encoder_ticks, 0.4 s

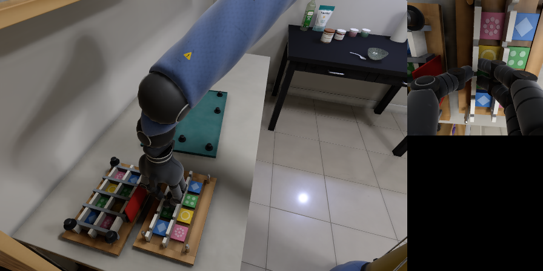R joints 9 117 -48 99 -48 19 -17, 396 -913 60, 2 -3 -100, -35 94 -3, 3, tips 0 -14 176, 15 11 178, -15 12 178. Torso joints 623. Base. Camera 598 -643 623, -58 -41 -70, -60 80 3
2155,3383,1502,3176,1499,2264,1851,3,0,-14,176,15,11,178,-15,12,178,623,0,0,2048

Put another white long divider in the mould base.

2156,3382,1501,3178,1502,2263,1848,0,0,-4,172,15,4,175,-15,5,175,623,0,0,2048
